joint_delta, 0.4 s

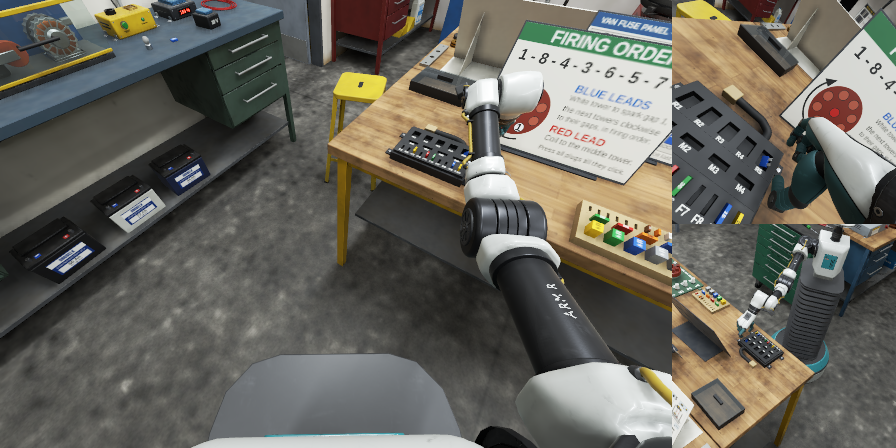R joints 65 13 44 -6 -70 19, 709 -407 68, 0 0 -100, 88 -47 0, 31, tips 16 16 109, 16 78 110, 6 44 74, -10 41 66, -21 39 59. Torso joints 301. Base. Camera 103 -5 530, 59 -1 -81, -1 -100 0

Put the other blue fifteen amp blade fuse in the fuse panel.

R499506481539529442488t501508498i502489498m500500499r500500500l500500500 B500500500
